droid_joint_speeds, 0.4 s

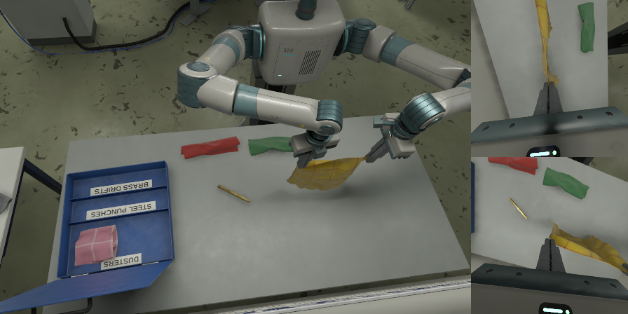R joints 119 26 -100 99 116 -89 -119, 567 -85 1211, 0 0 -100, -17 99 0, 2. L joints 105 35 -80 102 108 -101 -20, 570 145 1212, 0 -7 -100, -100 1 0, 2. Torso joints 757. Base. Camera 939 -376 2045, -45 8 -89, 12 99 4

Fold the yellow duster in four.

[0.08, -0.08, 0.02, 0.28, -0.08, 0.16, 0.38, 1.00, 0.02, -0.07, -0.08, -0.23, -0.06, -0.05, -0.78, 1.00, -0.001, 0.000, 0.000, 0.000]
